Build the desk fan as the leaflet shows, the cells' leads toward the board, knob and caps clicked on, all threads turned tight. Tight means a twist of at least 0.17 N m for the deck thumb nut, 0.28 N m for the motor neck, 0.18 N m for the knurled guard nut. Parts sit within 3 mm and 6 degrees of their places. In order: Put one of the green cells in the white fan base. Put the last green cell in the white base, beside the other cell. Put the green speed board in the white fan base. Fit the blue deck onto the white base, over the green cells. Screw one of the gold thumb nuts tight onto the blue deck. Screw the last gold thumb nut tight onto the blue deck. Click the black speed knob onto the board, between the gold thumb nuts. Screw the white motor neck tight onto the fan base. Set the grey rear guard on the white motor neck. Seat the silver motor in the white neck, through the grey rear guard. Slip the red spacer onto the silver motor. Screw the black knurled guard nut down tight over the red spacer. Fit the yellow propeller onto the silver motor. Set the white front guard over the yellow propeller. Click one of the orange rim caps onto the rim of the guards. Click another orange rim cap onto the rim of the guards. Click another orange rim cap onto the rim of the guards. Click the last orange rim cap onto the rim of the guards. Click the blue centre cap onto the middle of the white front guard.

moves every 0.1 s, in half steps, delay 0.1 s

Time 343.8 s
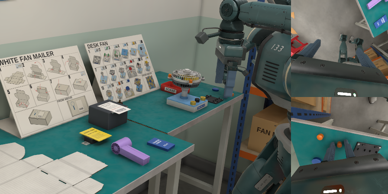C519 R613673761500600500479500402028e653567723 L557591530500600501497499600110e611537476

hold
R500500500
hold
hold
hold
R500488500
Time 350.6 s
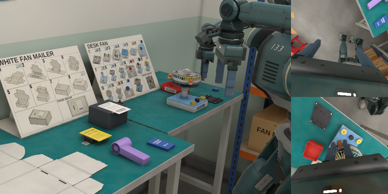C519 R576638726501600500515500401023e647558724 L557591530500600500497499600110e611537476

R525442519498492500500
R550454540500486500505
R577484561500478500500e559494469
R590518572500474500500
R588550573500474500500
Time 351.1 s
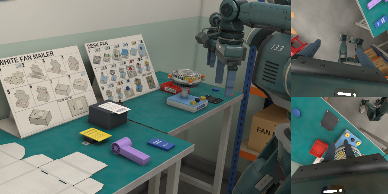C519 R586627735500600500526500403028e657555718 L557591529500600501497499600110e611537476

R582570572500474498500
R575580569500474498500
R572584568500474500500
R571584568500474500500e506540509
R568580567500476500500e501546512
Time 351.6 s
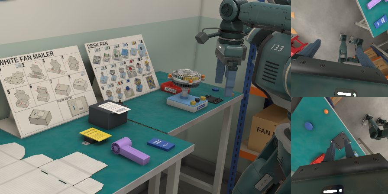C519 R608645754500600499548499412028e664560715 L557591530500600501497499600110e611537476

R563576562500480500500e495544513
R551564552502486500500
R535546537
R521530522502498500500
R508514510
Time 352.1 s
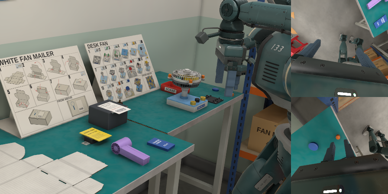C519 R624665770500600499561499421028e662572719 L557591530500600501497499600110e611537476

R501502504
R500498500500500500500
hold
hold
R498516500
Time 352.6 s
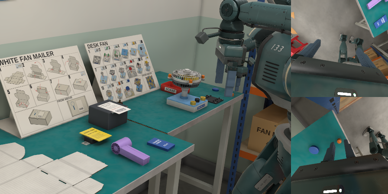C519 R624666771500600499561499421028e662572719 L557591530500600501497499600110e611537476

R498530500
R498534500
R498528500
R500514500
R500504500
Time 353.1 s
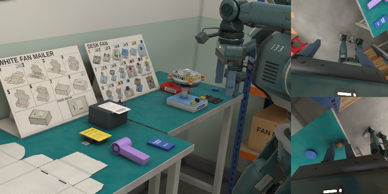C519 R624673771500600499561499421028e660575721 L557591530500600501497499600110e611537476

hold
R500500500500500500472
hold
hold
hold
hold
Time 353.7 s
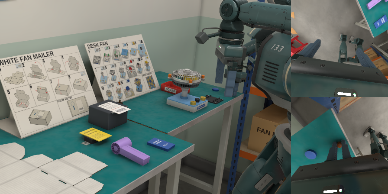C519 R624673771500600499561499421014e660575721 L557591530500600501497499600110e611537476

hold
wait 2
R500488500
R496474499500498500500
R480452492500490500500e512484491
R458436485500482500500
